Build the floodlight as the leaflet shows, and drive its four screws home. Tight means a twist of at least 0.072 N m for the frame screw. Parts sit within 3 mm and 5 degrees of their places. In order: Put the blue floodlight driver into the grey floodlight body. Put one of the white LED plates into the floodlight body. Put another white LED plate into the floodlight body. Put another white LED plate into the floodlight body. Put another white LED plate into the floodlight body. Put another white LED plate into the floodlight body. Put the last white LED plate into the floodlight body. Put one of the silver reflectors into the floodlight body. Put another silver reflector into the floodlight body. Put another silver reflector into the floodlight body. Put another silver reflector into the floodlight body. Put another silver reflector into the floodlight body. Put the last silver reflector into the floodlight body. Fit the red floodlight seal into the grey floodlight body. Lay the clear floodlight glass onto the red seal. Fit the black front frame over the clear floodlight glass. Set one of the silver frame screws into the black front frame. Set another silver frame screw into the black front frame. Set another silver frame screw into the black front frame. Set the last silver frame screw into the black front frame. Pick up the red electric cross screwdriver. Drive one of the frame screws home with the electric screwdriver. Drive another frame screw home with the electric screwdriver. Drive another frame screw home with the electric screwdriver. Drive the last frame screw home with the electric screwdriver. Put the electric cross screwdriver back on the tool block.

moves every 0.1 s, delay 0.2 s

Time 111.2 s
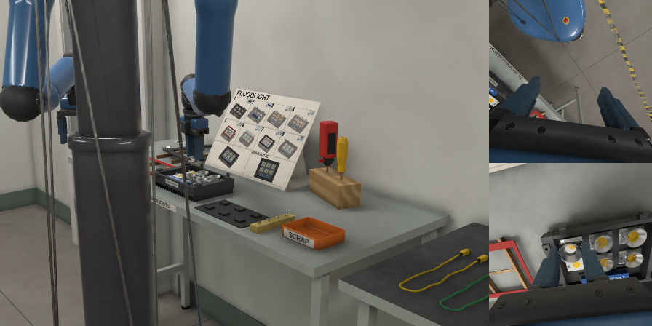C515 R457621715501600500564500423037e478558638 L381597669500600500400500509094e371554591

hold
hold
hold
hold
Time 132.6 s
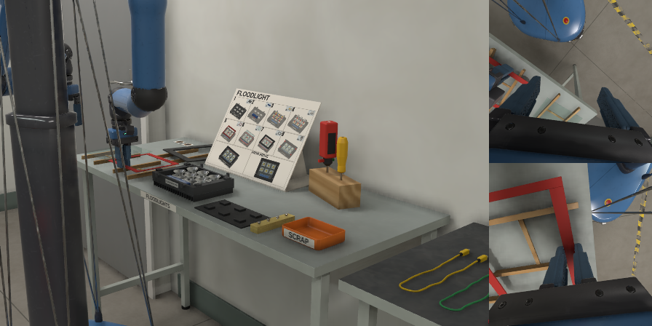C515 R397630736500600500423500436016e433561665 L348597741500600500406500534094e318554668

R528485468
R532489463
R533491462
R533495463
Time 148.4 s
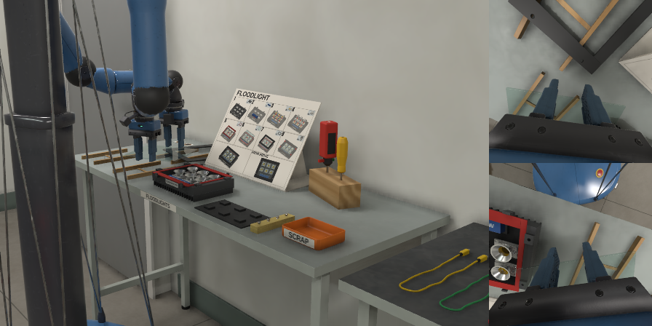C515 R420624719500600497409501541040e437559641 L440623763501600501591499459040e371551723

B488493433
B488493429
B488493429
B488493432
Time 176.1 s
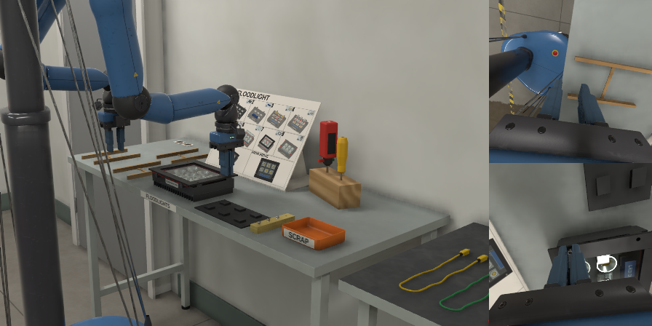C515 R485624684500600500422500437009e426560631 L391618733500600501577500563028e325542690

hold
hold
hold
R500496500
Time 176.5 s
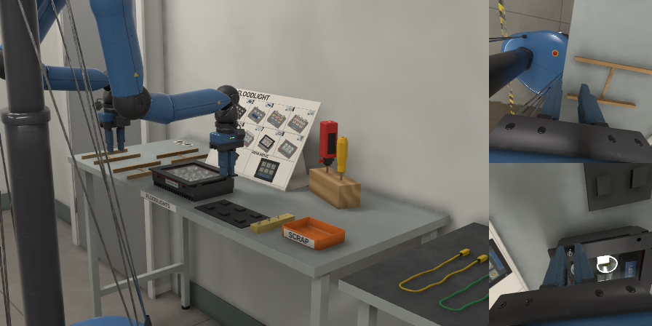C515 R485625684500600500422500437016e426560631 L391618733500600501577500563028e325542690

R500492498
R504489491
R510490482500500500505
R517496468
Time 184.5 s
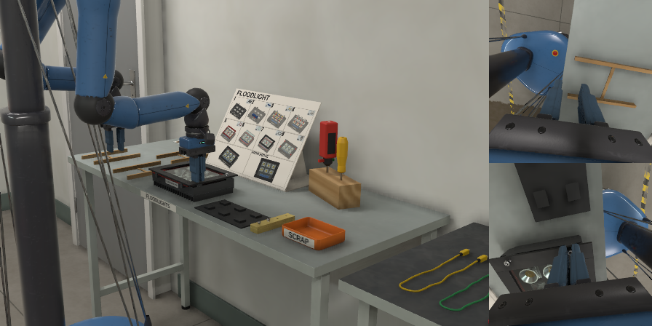C515 R465625667500600500423500437010e407560613 L391618733500600501577500563028e325542690

hold
hold
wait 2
R500496500
R501492498
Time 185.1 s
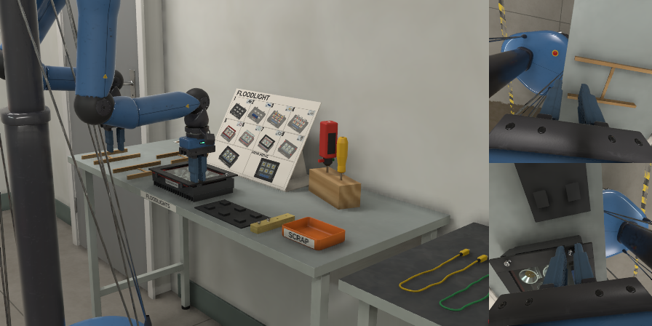C515 R465625667500600500423500437016e407560613 L391618733500600501577500563028e325542690

R508490491
R517491481500500500505
R529496468
R538502458
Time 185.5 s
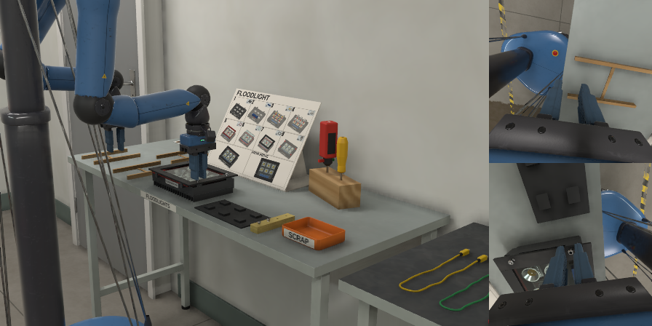C515 R467621664500600500423500437016e406560614 L391618733500600501577500563028e325542690

R541505454
R542506454
R542505454499499499500
R542505453
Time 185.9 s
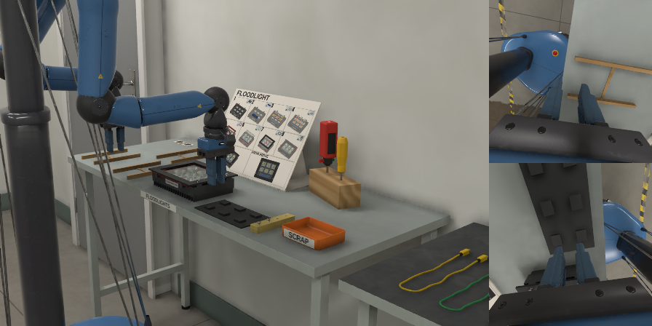C515 R486623644499600501423500437021e410561620 L391618733500600501577500563028e325542690

R541505453
R541505454
R538505458
R532504464
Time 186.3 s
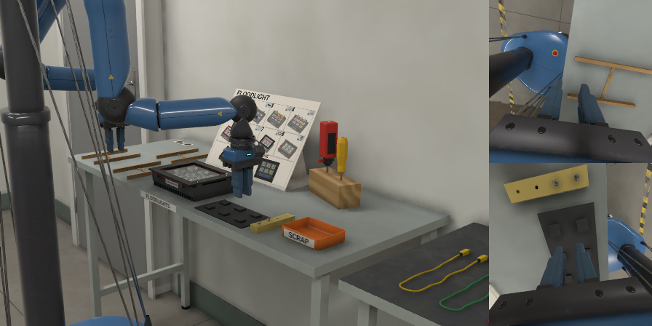C515 R502625626500600501423501436021e425561623 L391618733500600501577500563028e325542690

R521506477
R510507489
R504505496
hold
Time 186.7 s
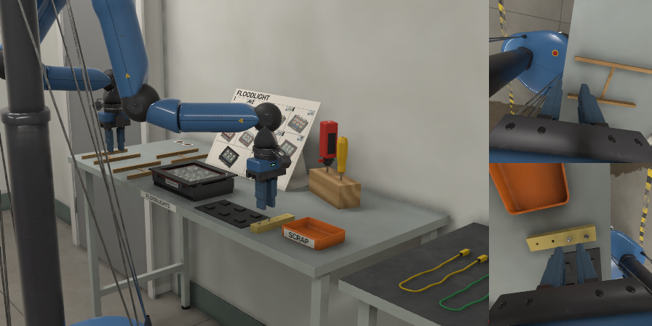C515 R514627612500600501423501436021e435559621 L391618733500600501577500563028e325542690

hold
hold
hold
hold
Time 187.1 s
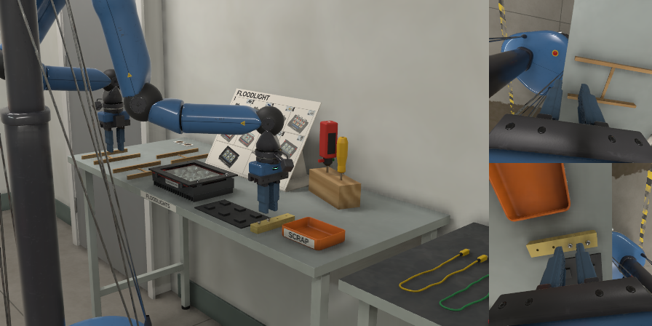C515 R514628612500600500423501436021e436559621 L391618733500600501577500563028e325542690

hold
R500500501
hold
hold
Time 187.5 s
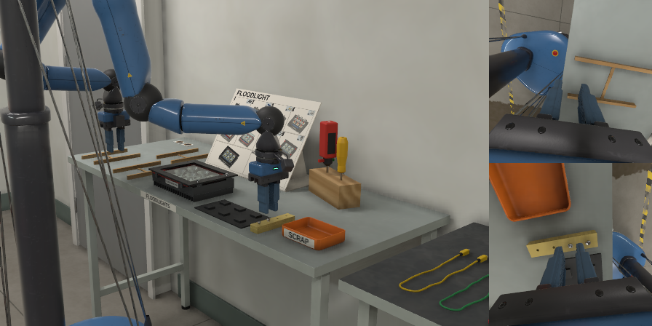C515 R515628612500600500423500436021e436559621 L391618733500600501577500563028e325542690

hold
R501508500
R500515500
R500514500
R500509500
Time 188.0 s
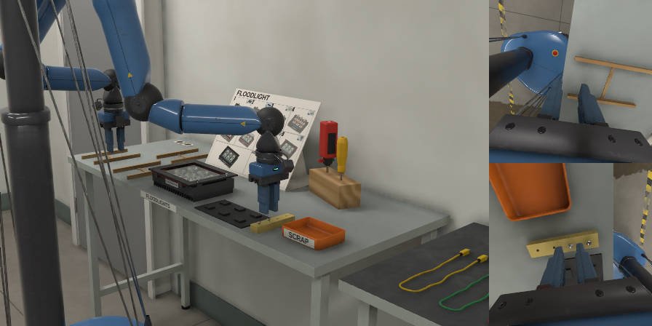C515 R515632612500600500423500436021e436559621 L391618733500600501577500563028e325542690

R500504500
hold
hold
R500499500499499500479
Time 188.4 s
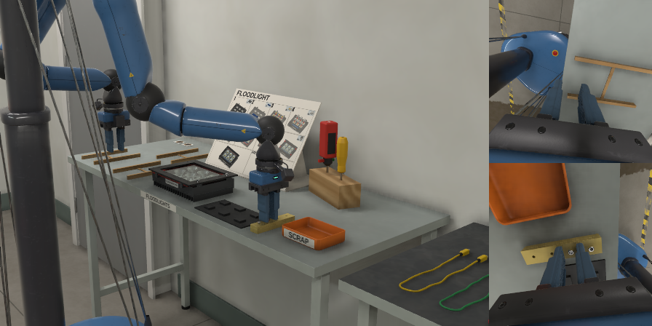C515 R515634612500600500423500436021e437559620 L391618733500600501577500563028e325542690

hold
R500500500500500500500
hold
hold
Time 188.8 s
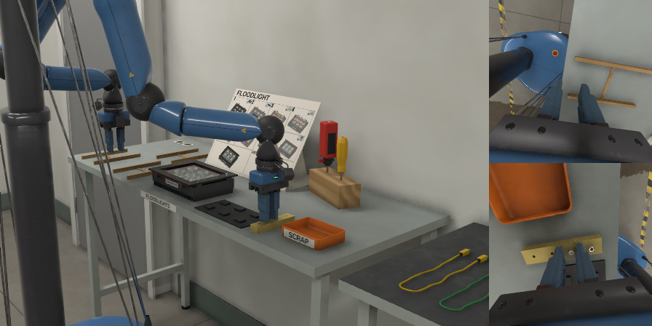C515 R515634612500600500423500436008e437559621 L391618733500600501577500563028e325542690

hold
hold
hold
R500498500
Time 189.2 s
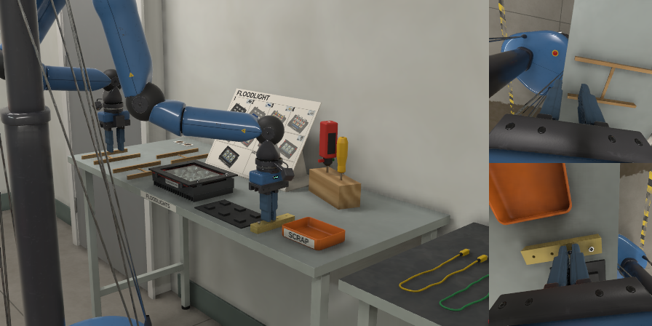C515 R515634612500600500423500436008e437559621 L391618733500600501577500563028e325542690

R500495500
R500492500
R499489502
R497485510
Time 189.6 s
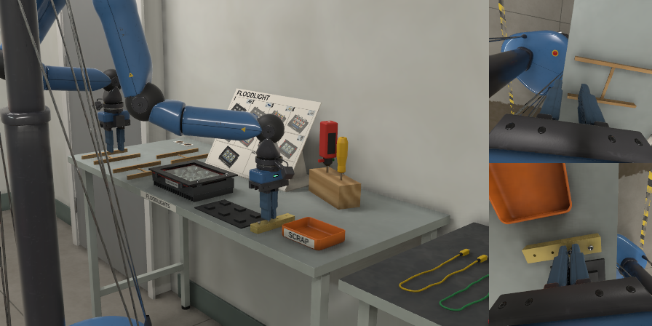C515 R515632612500600500423500436008e436559621 L391618733500600501577500563028e325542690

R494483520500499500500
R489488533500498500500
R486493544500497501500
R485495549501497501500
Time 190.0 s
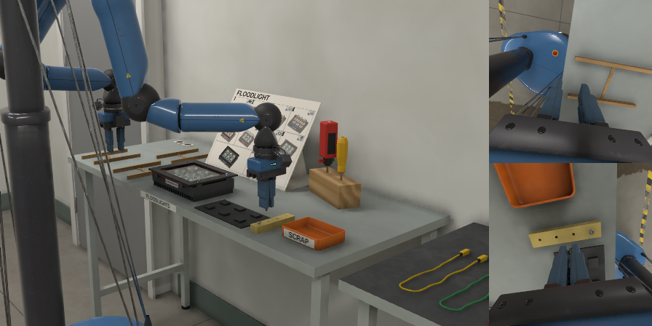C515 R512626621501600499424500434008e432560622 L391618733500600501577500563028e325542690

R485496549501497500500
R485496549501497500500
R485496549501497500500
R485496549501497500500
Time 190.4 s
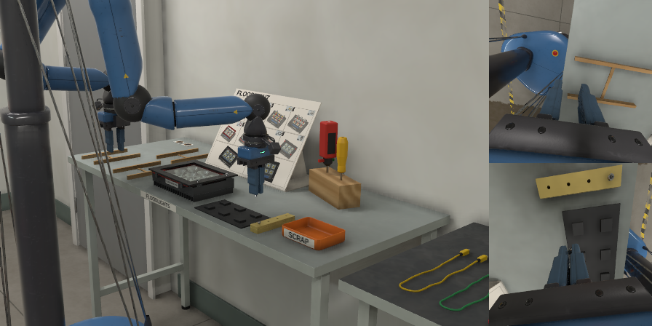C515 R505624643500600499428500431008e427560625 L391618733500600501577500563028e325542690

R485496549500497501500
R485495550500497501500
R485495550501497500500
R485496549501497500500
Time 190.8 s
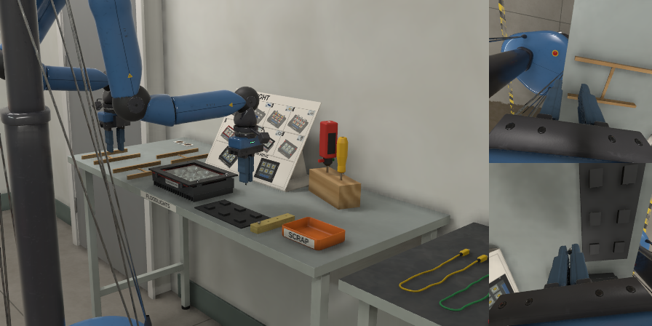C515 R497622667500600499431499427008e428560628 L391618733500600501577500563028e325542690

R485496549501497500500
R486495550501497500500
R485495550501498501500
R485495550501498501500
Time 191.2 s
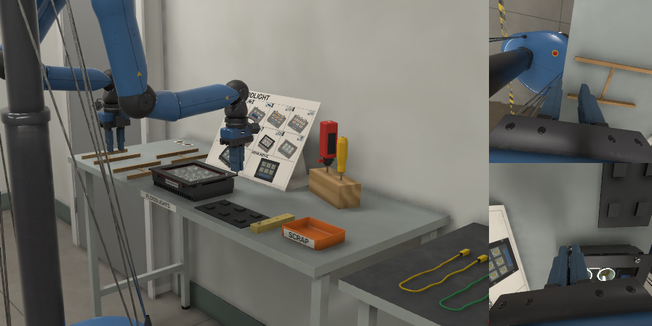C515 R492620686501600499435500424008e431559634 L391618733500600501577500563028e325542690

R486495549500497500500
R486495549500497500500
R485495549501497500500
R485495548501497500500
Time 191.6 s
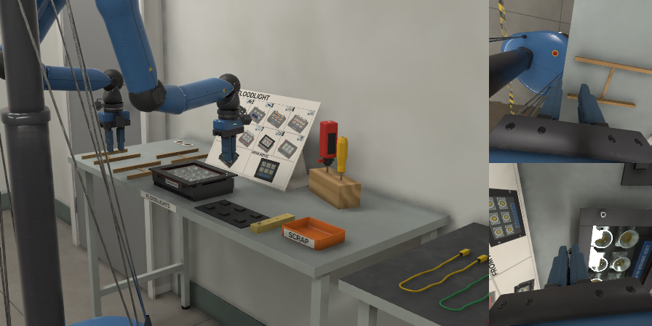C515 R485618708500600499437500422008e435556646 L391618733500600501577500563028e325542690

R486495545501497500500
R489496537
R492497526500499501500
R496498513
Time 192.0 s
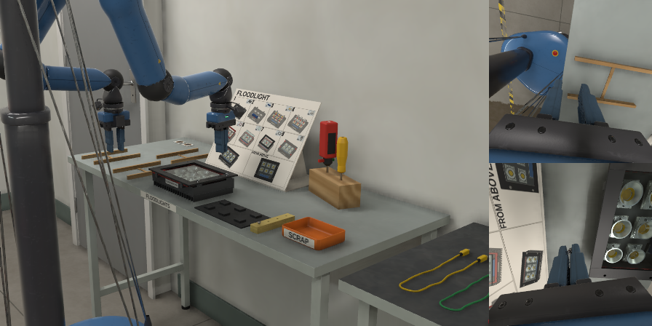C515 R479616728501600500441500420008e438551659 L391618733500600501577500563028e325542690

R499499504
hold
hold
hold
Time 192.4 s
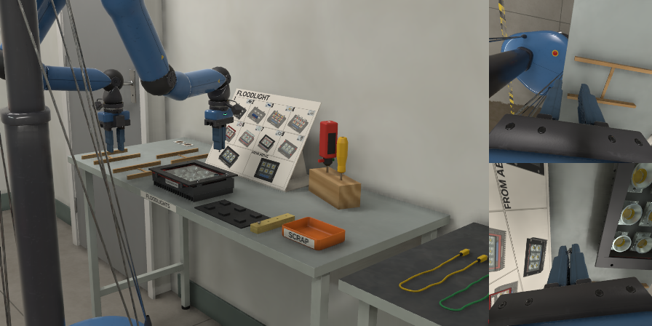C515 R478616731500600500441499419008e439549662 L391618733500600501577500563028e325542690

B500500501
B496495508
B489487522
B482478536
R498497496501500499500 B477471546
